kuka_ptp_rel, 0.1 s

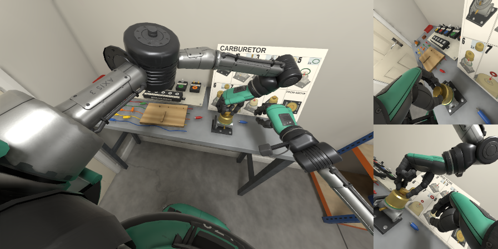R joints 15 44 -31 125 3 -33 40, 523 -96 105, 61 27 -75, 68 32 66, 8, tips 15 35 124, 21 58 125, 4 58 125, -12 59 122, -28 61 110. L joints 102 -1 -107 65 86 -112 152, 511 19 106, 0 2 -100, 0 -100 -2, 20, tips 15 -28 124, 24 -63 126, 6 -64 126, -10 -40 66, -22 -39 59. Torso joints 276. Base. Head 21 45. Camera 114 30 466, 59 26 -77, 36 -93 -3

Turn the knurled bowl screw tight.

R: PTP_REL {A1 0.05, A2 -0.05, A3 -0.05, A4 0.00, A5 -0.01, A6 -0.07, A7 -0.03}
R: GRIP(8.0)
L: PTP_REL {A1 1.49, A2 2.86, A3 -0.58, A4 6.91, A5 -4.02, A6 3.76, A7 -6.62}
L: GRIP(5.2)
L: SET_thumb({thumb_x 0.2, thumb_y -6.3, thumb_z -1.8})
L: SET_index({index_x -0.8, index_y 3.5, index_z -1.6})
L: SET_middle({middle_x 0.0, middle_y 2.7, middle_z -1.6})
L: SET_ring({ring_x 0.0, ring_y -0.9, ring_z -1.6})
